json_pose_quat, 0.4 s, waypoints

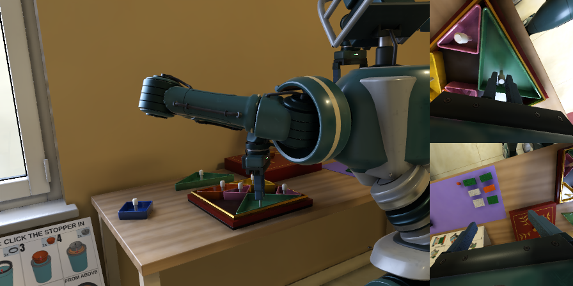R 382 -291 320, 0 0 -100, 0 100 0, 110. L 302 158 50, 0 0 -100, -68 73 0, 18. Base. Camera -519 725 404, 87 -46 -20, -48 -88 -6
{"right": {"position": [0.382, -0.291, 0.320], "rotation": [0.000, 0.000, -1.000, 0.000], "gripper": 0.110}, "left": {"position": [0.302, 0.158, 0.050], "rotation": [0.003, 0.366, -0.931, 0.001], "gripper": 0.018}, "base": [0.000, 0.000, 0.000]}

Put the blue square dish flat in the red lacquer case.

{"right": {"position": [0.382, -0.291, 0.321]}, "left": {"position": [0.302, 0.158, 0.057], "gripper": 0.072}}
